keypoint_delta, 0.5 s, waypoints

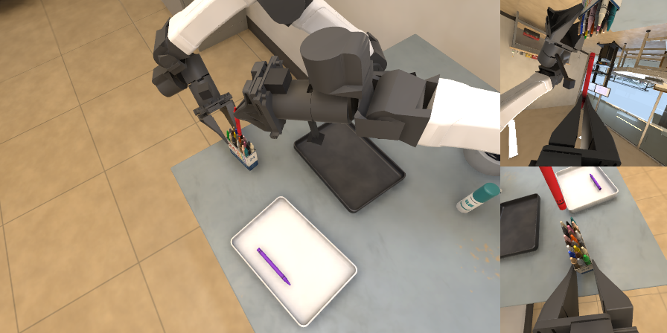R -103 548 371, 37 69 -63, -86 0 -51, 29. L -61 403 319, -90 26 36, -35 6 -93, 7. Camera 604, -10 88 47, 99 11 0

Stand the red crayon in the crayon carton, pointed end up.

R500500500496500498504500502 L491522514503496509500500496
